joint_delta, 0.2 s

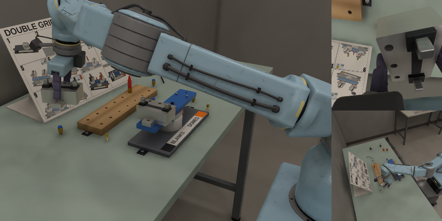R joints -26 70 -76 64 42 98 93, 735 -13 170, 13 4 -99, -37 93 -1, 58. Torso joints 576. Base. Camera 94 651 549, 41 -79 -45, -88 -47 2

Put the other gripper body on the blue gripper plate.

R522452564553461472289490 B500500500
